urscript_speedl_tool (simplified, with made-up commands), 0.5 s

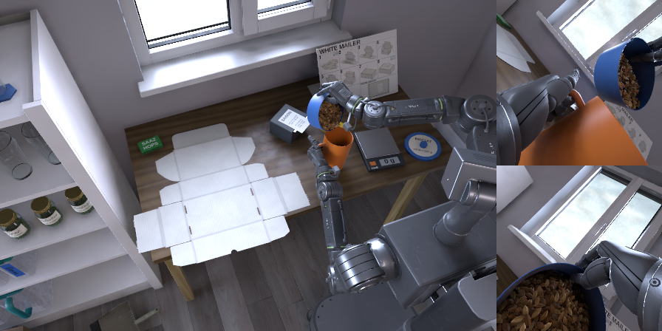R 216 963 961, -54 64 55, -45 -77 46, 0, tips 12 33 104, 18 43 106, 3 43 105, -11 40 103, -24 40 92. L 238 1130 899, 46 -13 88, 89 7 -45, 0, tips 45 -84 65, 19 -38 47, 4 -37 44, -10 -35 39, -24 -36 47. Base. Camera 1261, -3 82 57, 100 3 0

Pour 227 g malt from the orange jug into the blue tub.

right: speedl(in_tool([0.001, -0.002, -0.007, -0.07, 0.00, 0.00]), a=5)
right: rq_move(254)
right: set_thumb([0.000, 0.000, 0.000])
right: set_index([0.000, 0.000, 0.000])
right: set_middle([0.000, 0.000, 0.000])
right: set_ring([0.000, 0.000, 0.000])
right: set_little([0.000, 0.000, 0.000])
left: speedl(in_tool([0.000, 0.000, 0.000, 0.00, 0.00, 0.00]), a=5)
left: rq_move(255)
left: set_thumb([0.000, 0.000, 0.000])
left: set_index([0.000, 0.000, 0.000])
left: set_middle([0.000, 0.000, 0.000])
left: set_ring([0.000, 0.000, 0.000])
left: set_little([0.000, 0.000, 0.000])
set_base([0.000, 0.000, 0.000])
